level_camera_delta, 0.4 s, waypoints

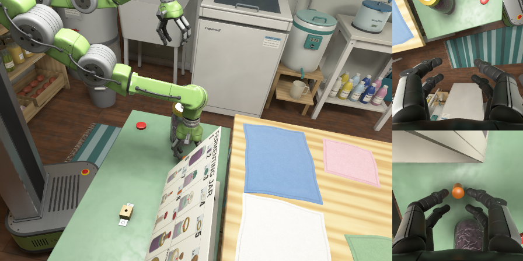R 47 764 717, -1 100 -7, -99 0 10, 32, tips 18 -24 147, 18 24 147, -18 24 146, -18 -24 147. L -31 473 1063, 24 97 -6, -89 24 40, 60, tips 18 38 147, 18 -37 146, -18 -37 146, -18 37 146. Base. Camera 802, 7 66 74, 99 -11 0

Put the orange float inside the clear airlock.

R500500500500500500490t500505500i500495500m500496500r500506500 L500500500500500500501i500500500m500500500r500500500 B500500500
